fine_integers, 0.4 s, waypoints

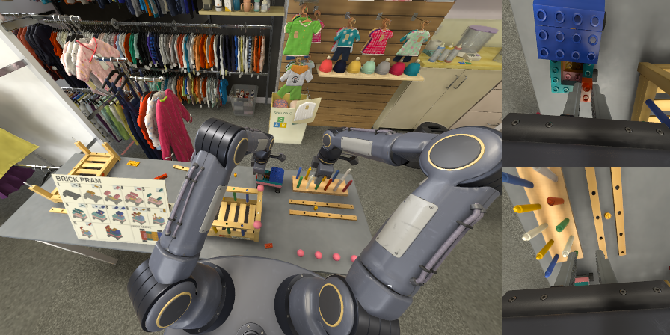R 502 -230 164, 0 0 -100, -99 12 0, 28. L 544 13 92, 0 1 -100, -99 12 0, 15. Base. Camera 48 6 769, 62 6 -78, 10 -100 0
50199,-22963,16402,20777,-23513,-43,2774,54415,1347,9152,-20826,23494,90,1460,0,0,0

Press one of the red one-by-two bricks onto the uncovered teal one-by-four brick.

50221,-22964,16405,20773,-23509,-34,2774,54456,1298,9323,-20874,23548,182,2570,5,-21,-1
